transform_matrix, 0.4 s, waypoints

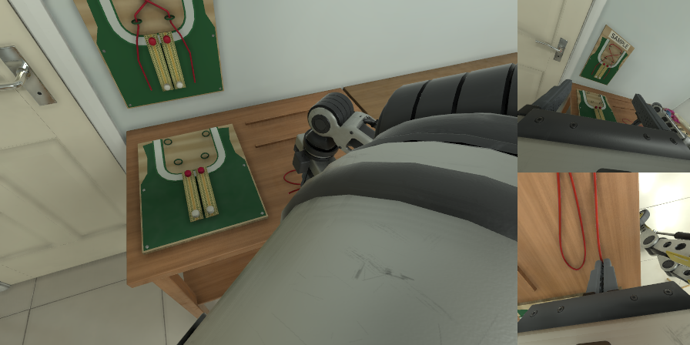R 209 -398 854, 3 4 -100, -84 54 0, 3. L 399 93 1147, 55 -83 -7, -78 -54 32, 110. Base. Head -52 52. Camera 87 -59 1342, 38 -48 -79, -78 -62 0
right matrix: -0.544 -0.839 0.029 0.209 -0.838 0.544 0.036 -0.398 -0.046 -0.005 -0.999 0.854; gripper: 0.003
left matrix: 0.308 -0.777 0.549 0.399 0.124 -0.540 -0.833 0.093 0.943 0.325 -0.070 1.147; gripper: 0.110
base: 0.000 0.000 0.000
head: -0.902 0.907

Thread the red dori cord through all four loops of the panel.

right matrix: -0.762 -0.644 0.072 0.278 -0.643 0.765 0.028 -0.397 -0.073 -0.025 -0.997 0.850; gripper: 0.000
left matrix: 0.308 -0.777 0.549 0.398 0.124 -0.539 -0.833 0.093 0.943 0.325 -0.070 1.147
head: -0.901 0.906
